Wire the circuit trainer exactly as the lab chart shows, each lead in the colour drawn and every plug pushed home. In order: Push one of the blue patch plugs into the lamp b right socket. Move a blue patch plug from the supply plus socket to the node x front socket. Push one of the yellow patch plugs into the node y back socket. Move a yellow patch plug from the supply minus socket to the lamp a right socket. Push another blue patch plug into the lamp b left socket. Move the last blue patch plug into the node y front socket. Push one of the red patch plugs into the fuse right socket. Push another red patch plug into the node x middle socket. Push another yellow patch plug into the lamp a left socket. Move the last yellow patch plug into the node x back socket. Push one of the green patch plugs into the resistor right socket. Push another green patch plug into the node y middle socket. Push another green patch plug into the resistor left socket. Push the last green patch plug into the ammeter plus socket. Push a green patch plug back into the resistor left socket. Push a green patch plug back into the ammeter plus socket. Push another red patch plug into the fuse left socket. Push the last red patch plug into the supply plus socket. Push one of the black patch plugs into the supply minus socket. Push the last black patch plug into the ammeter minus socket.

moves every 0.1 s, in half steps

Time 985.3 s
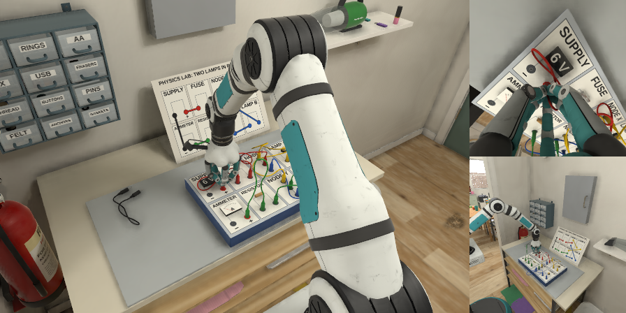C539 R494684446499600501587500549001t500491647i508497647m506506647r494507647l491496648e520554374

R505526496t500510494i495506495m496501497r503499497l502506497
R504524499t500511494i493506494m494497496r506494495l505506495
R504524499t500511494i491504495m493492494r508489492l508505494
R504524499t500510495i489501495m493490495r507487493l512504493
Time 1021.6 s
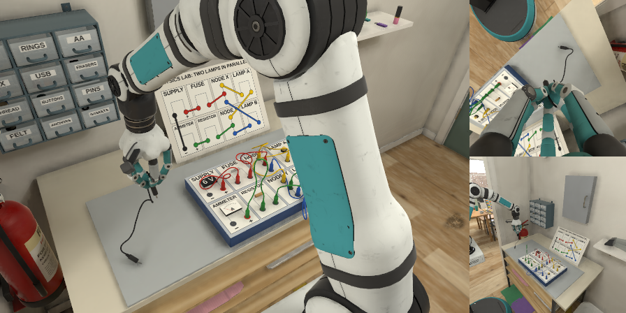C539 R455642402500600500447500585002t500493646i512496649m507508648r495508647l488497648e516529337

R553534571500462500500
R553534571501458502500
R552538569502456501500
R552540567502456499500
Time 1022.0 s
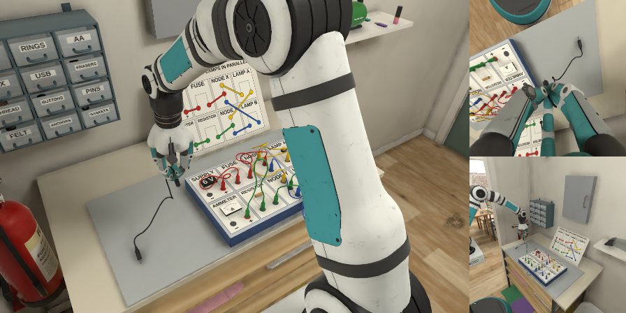C539 R466650417499600499424500565002t500493646i512496649m507508648r495508647l488497648e516533346

R552540567502456499500
R552542567502458499500
R552544562502462499500
R551548558502466499500
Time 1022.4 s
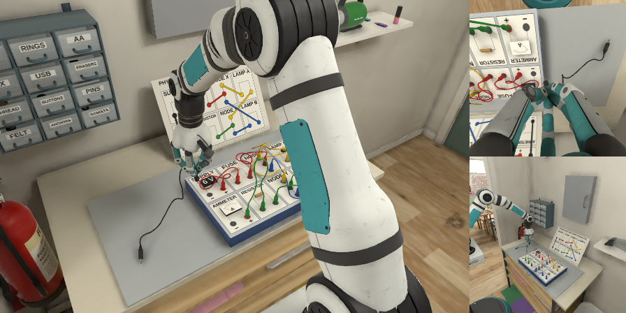C539 R477660431500600500408500539002t500493646i512496649m507508648r495508647l488497648e517539357

R544552546502474499500r501497498
R534556532500484500500
R517550516501492502500
R507540504
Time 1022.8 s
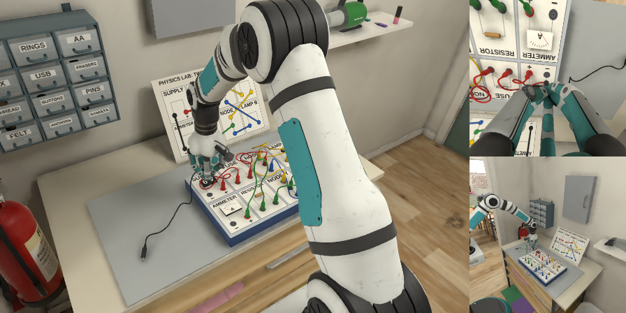C539 R484671439499600499403500526003t500493646i512496649m507508648r495508647l488497648e517546366

R502522499502500499500
hold
hold
hold
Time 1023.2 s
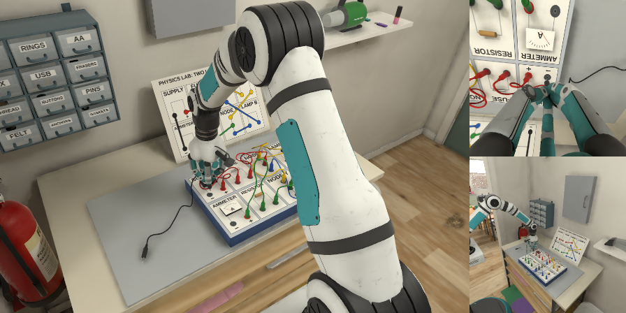C539 R484674439500600500403500526003t500493646i512496649m507508648r494508647l488496648e517548367

hold
R502498499
hold
R502500499
R501504498
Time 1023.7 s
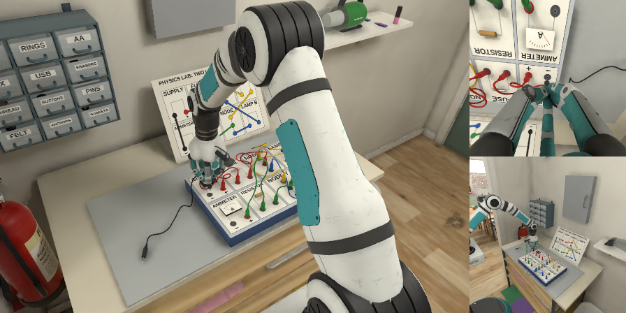C539 R484674439500600500403500526003t500493646i512496649m507508648r494508647l488496648e517548367

R501510496
R499514496
R498512499
R500508500
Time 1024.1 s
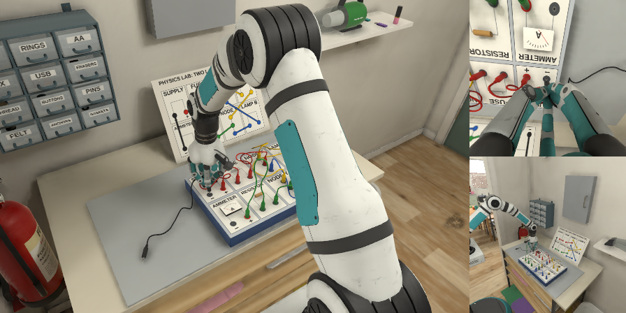C539 R483677439500600500403500526003t500493646i512496649m507508648r494508647l488496648e516549368

hold
hold
R502498499
hold
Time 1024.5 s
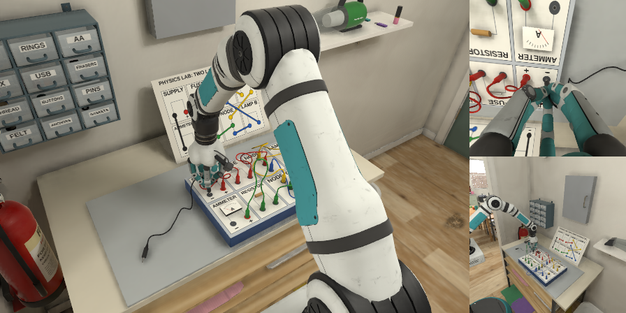C539 R483678439500600500403500526003t500493646i512496649m507508648r494508647l488496648e516549368

hold
hold
R500500500
R500502500
